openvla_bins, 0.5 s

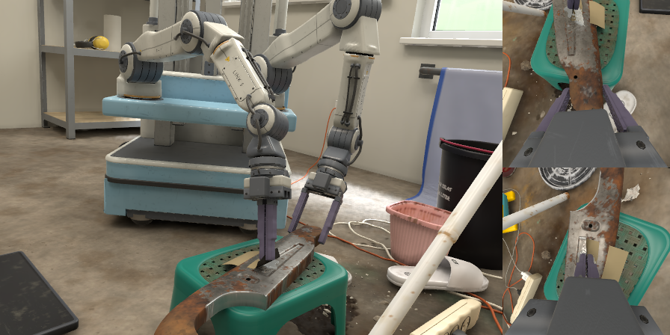R 29 155 739, -1 98 -19, -87 9 49, 2. L 124 146 912, -39 88 -27, -83 -21 52, 63. Camera 512, 9 -97 -24

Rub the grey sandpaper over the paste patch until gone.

141 127 136 128 128 128 12 128 128 128 128 128 128 192
